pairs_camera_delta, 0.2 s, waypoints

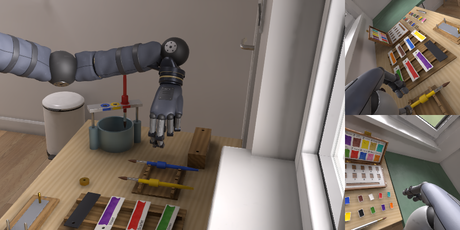R -425 136 590, -4 90 42, 58 37 -73, 96, tips 15 -12 123, 21 106 124, 4 106 125, -13 107 122, -28 104 102. L -31 60 1069, -1 90 43, 19 -42 89, 22, tips 15 -28 124, 24 -65 125, 6 -65 125, -10 -40 66, -21 -39 59. Base. Camera 1411, 4 -90 -42

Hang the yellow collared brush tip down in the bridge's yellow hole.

R: position x=+0 y=+0 z=+0 | L: position x=+12 y=+41 z=-3 rotation rx=-0.4 ry=-0.3 rz=+1.8 grip=+1 thumb thumb_x=+0 thumb_y=+0 thumb_z=+0 middle middle_x=+0 middle_y=+0 middle_z=+0 ring ring_x=+0 ring_y=+0 ring_z=+0 little little_x=+0 little_y=+0 little_z=+0 | base forward=+0 left=+0 turn_left=+0.0
